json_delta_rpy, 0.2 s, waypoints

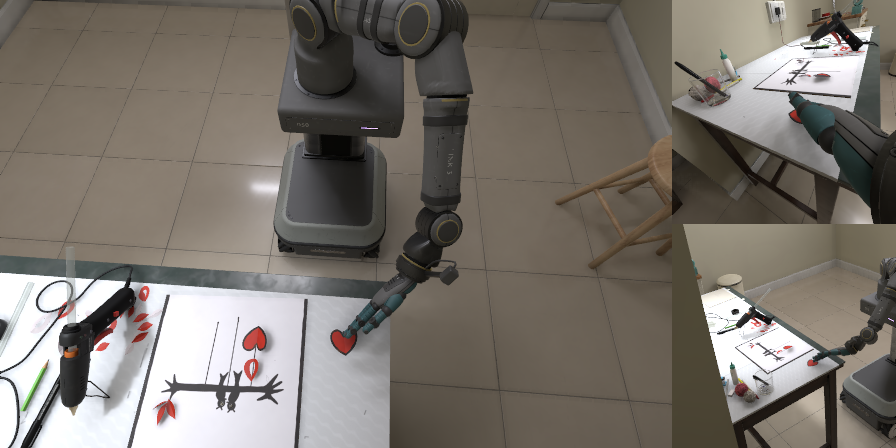R 635 174 741, 78 22 -59, 20 -97 -11, 24, tips 46 87 63, 23 121 81, 3 127 88. Camera 735 83 1410, -43 -4 -90, -7 100 -1

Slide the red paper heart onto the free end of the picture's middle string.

{"arm": {"position": {"x": -0.9, "y": 0.3, "z": -4.5}, "thumb": {"thumb_x": 0.4, "thumb_y": -0.1, "thumb_z": 0.4}, "index": {"index_x": -0.1, "index_y": 0.2, "index_z": 0.0}, "middle": {"middle_x": 0.0, "middle_y": 2.3, "middle_z": -3.4}}}
